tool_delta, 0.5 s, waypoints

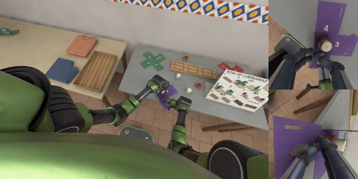R 297 904 333, -44 69 57, -43 -72 55, 0, tips 0 21 140, 12 21 157, -12 25 158. L 229 806 379, 1 100 0, 92 -1 40, 0, tips 0 6 142, 12 -8 145, -12 -8 145. Base. Camera 908, 0 90 45, 100 0 0

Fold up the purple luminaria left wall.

R501499500502500500500t500510492i500454483m500488498 L500500505t500480488i500518491m500518491 B500500500
